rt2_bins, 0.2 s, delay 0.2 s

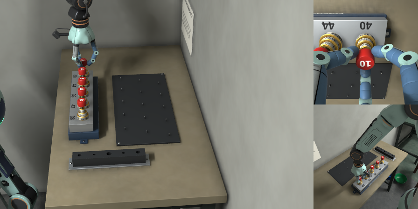R 281 295 111, 0 0 -100, 14 99 0, 23, tips 0 -20 146, 17 9 146, -17 9 146. Base. Camera 1002 -1280 1028, -22 81 -54, 96 27 1

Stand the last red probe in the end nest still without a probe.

0 128 128 148 128 128 128 210 128 127 128 130 129 128 127 128 128 128 128 128
